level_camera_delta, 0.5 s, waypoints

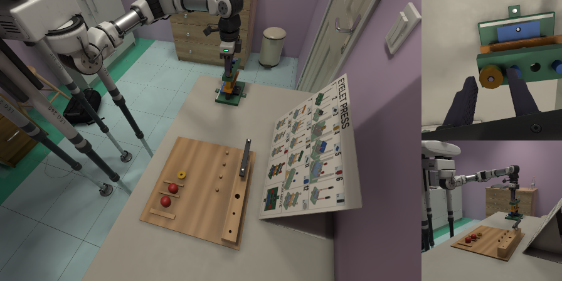R 50 464 692, 1 100 0, 23 0 97, 37. Base. Camera 639, -4 81 59, 100 5 0

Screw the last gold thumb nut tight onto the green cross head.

R471487437501462500504 B500500500
